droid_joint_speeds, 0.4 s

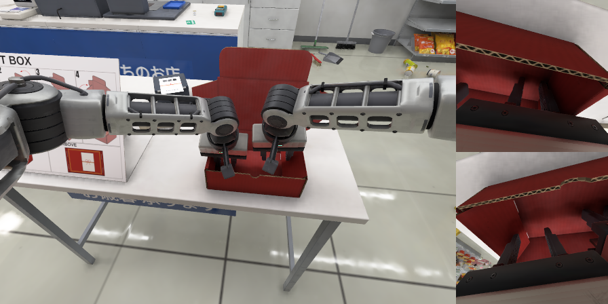R joints 90 16 -108 85 69 -71 73, 531 -57 858, 35 -10 -93, -3 99 -11, 50. L joints 79 22 -99 85 64 -69 71, 526 74 817, 30 0 -95, -3 100 -1, 30. Torso joints 393. Base. Head 8 45. Camera 118 11 1268, 70 10 -71, 14 -99 0

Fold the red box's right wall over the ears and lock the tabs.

[-0.08, 0.17, -0.06, 0.11, -0.18, 0.16, 0.04, 0.67, 0.00, 0.00, 0.00, -0.01, 0.00, 0.00, 0.00, 0.74, 0.000, 0.000, 0.000, 0.000, 0.00, 0.00]
